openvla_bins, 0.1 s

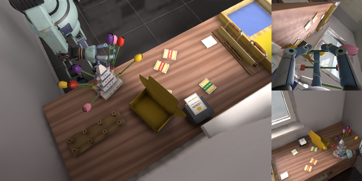R -127 -197 992, 98 1 19, 17 -48 -86, 19, tips 0 -23 146, 20 11 147, -7 4 144. Base. Camera 1007, -3 -36 -93

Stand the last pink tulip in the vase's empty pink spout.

128 128 128 128 128 128 37 128 128 128 128 128 128 128 128 128 128 128 128
